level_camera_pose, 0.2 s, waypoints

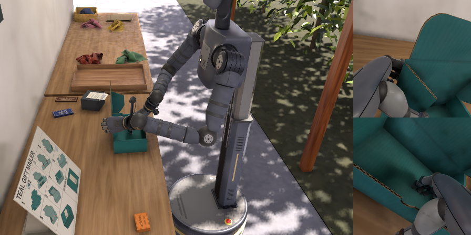R -147 1040 1512, 8 99 7, -98 9 -19, 90, tips 15 -6 124, 21 100 125, 4 100 125, -13 99 122, -27 98 106. L -261 898 1375, -16 58 80, 98 0 19, 73, tips 16 2 123, 21 -88 125, 4 -84 126, -12 -89 122, -29 -89 109. Base. Camera 1062, 3 53 85, 100 -5 0
R463760628508599507402509481090t500500500i500500500m500500500r500500500l500500500 L435725594484558580598500519073t500500500i500500500m500500500r500500500l500500500 B500500500

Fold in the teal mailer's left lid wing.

R464763628512599508403514481095t500499501i500499500m502508501r500499500l500502499 L434725593484557580598500519087t502506499i500497500m500494500r500497499l501497499
